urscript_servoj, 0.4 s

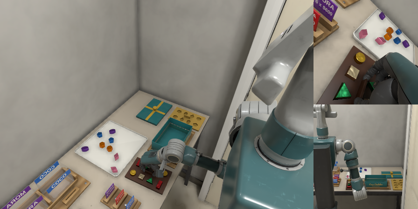R joints -21 12 -3 125 2 -67 12, 377 -175 828, 0 0 -100, 100 -3 0, 21, tips 15 21 124, 15 70 125, 7 44 71, -10 40 63, -21 39 56. Torso joints 787. Base. Camera 170 287 1628, 29 -72 -63, -92 -40 4
servoj([-0.3665, 0.2025, -0.0537, 2.1884, 0.0428, -1.1689, 0.2050])
rq_move(198)
set_thumb([0.015, 0.021, 0.124])
set_index([0.015, 0.070, 0.125])
set_middle([0.007, 0.044, 0.071])
set_ring([-0.010, 0.040, 0.063])
set_little([-0.021, 0.039, 0.056])
set_torso([0.787])
set_base([0.000, 0.000, 0.0000])

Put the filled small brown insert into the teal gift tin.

servoj([-0.3257, 0.3487, -0.0215, 2.2913, 0.2791, -1.2784, 0.0966])
rq_move(238)
set_thumb([0.016, 0.036, 0.121])
set_index([0.017, 0.057, 0.122])
set_middle([0.007, 0.044, 0.067])
set_ring([-0.010, 0.040, 0.059])
set_little([-0.021, 0.040, 0.054])
set_base([0.000, 0.000, 0.0001])
